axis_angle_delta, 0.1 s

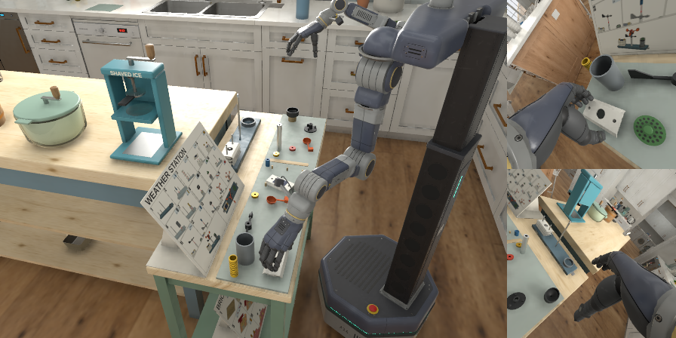R 584 -116 1118, 10 14 -99, 57 80 17, 96, tips 15 -12 123, 21 106 124, 4 106 125, -13 107 122, -28 104 102. L 96 616 854, -2 -8 -100, -18 -98 8, 69, tips 15 -5 124, 21 -89 126, 4 -89 125, -13 -89 122, -27 -88 109. Base. Camera -356 1167 1705, 56 -57 -61, -73 -69 -2

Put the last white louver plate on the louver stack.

right position: 0.0 0.0 0.0
left position: 0.0 0.1 0.1; rotation: -0.29 -0.02 -0.96 8.8; gripper: 7.1; thumb: 0.0 0.1 0.0; index: 0.0 -0.1 0.0; middle: 0.0 -0.1 0.0; ring: 0.0 -0.1 0.0; little: 0.0 -0.4 -0.1
base: 0.0 0.0 0.0
